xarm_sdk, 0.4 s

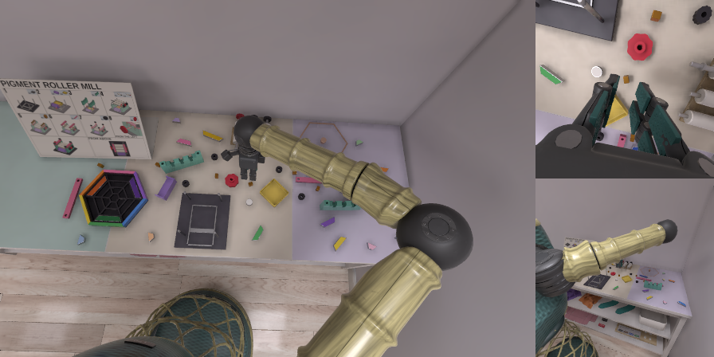R 712 -122 124, -10 0 -100, 99 8 -10, 27. Base. Camera 367 -207 1000, 36 2 -93, 19 -98 5
arm.set_servo_cartesian([712.0, -122.3, 124.3, -174.4, -0.2, 94.7])
arm.set_gripper_position(206)
base.move(0.0, 0.0, 0.0)

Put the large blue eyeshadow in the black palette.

arm.set_servo_cartesian([759.0, -214.3, 109.2, -176.6, 0.2, 93.8])
